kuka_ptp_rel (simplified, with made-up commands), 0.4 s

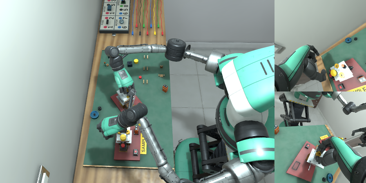R joints 94 32 -66 57 113 -109 -90, 554 -182 146, 0 0 -100, -56 83 0, 14, tips 15 30 124, 24 60 125, 6 59 125, -10 40 66, -21 39 59. L joints 95 28 -62 89 55 -94 51, 606 80 213, 0 0 -100, -100 0 0, 38, tips 15 -10 114, 15 -83 115, 6 -43 74, -10 -41 66, -22 -39 60. Torso joints 216. Base. Camera 488 522 1157, 2 -57 -82, -100 -2 0

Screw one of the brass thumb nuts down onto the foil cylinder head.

R: PTP_REL {A1 -3.61, A2 10.15, A3 1.85, A4 15.00, A5 -0.48, A6 15.50, A7 23.52}
R: GRIP(0.0)
R: SET_thumb({thumb_x 1.3, thumb_y 12.3, thumb_z -4.4})
R: SET_index({index_x -1.1, index_y -6.8, index_z -1.8})
R: SET_middle({middle_x -0.3, middle_y -5.8, middle_z -3.0})
R: SET_ring({ring_x 0.1, ring_y -0.1, ring_z -3.6})
R: SET_little({little_x 0.5, little_y 0.1, little_z -2.8})
L: PTP_REL {A1 -0.20, A2 0.08, A3 -0.07, A4 0.18, A5 -0.07, A6 0.08, A7 0.12}
L: GRIP(37.9)
SET_torso({t1 1.4})
